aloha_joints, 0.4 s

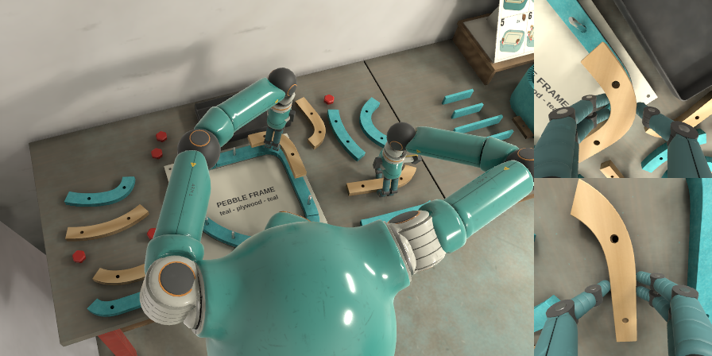R joints 45 89 -56 120 -102 69 50, 346 -378 19, 0 -2 -100, -100 8 -1, 33, tips 0 -26 145, 12 25 146, -12 25 147. L joints 101 6 -80 45 -88 83 24, 521 -110 90, 0 0 -100, 82 -57 0, 32, tips 0 24 145, 12 -24 147, -12 -25 147. Torso joints 471. Base. Camera -304 185 1325, 49 -16 -86, -25 -97 4
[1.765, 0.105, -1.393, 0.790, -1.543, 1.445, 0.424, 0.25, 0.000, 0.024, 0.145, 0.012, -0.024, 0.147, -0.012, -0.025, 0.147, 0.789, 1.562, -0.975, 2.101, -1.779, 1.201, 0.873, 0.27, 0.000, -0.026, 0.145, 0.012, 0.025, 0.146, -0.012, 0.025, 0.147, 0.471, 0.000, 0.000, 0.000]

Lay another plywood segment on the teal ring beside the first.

[1.728, 0.074, -1.412, 0.744, -1.559, 1.409, 0.401, 0.13, 0.000, 0.010, 0.141, 0.012, -0.014, 0.144, -0.012, -0.015, 0.144, 0.790, 1.560, -0.975, 2.098, -1.777, 1.202, 0.871, 0.14, 0.000, -0.020, 0.144, 0.012, 0.021, 0.146, -0.012, 0.021, 0.146, 0.471, 0.000, 0.000, 0.000]
